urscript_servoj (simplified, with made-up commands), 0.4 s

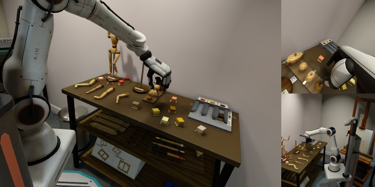R joints 44 11 105 -58 50 76, 440 -500 102, 15 -9 -99, -22 -97 5, 30, tips 21 31 176, 22 102 178, 9 62 106, -14 57 94, -30 56 85. Torso joints 281. Base. Camera -404 -333 450, 90 -7 -43, -3 -99 11
servoj([0.7751, 0.1870, 1.8323, -1.0065, 0.8755, 1.3221])
rq_move(199)
set_thumb([0.021, 0.031, 0.176])
set_index([0.022, 0.102, 0.178])
set_middle([0.009, 0.062, 0.106])
set_ring([-0.014, 0.057, 0.094])
set_little([-0.030, 0.056, 0.085])
set_torso([0.281])
set_base([0.000, 0.000, 0.0000])

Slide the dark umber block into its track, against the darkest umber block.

servoj([0.6132, 0.0974, 1.9508, -1.0145, 0.8569, 1.4214])
set_thumb([0.022, 0.031, 0.176])
set_index([0.021, 0.102, 0.178])
set_ring([-0.014, 0.057, 0.093])
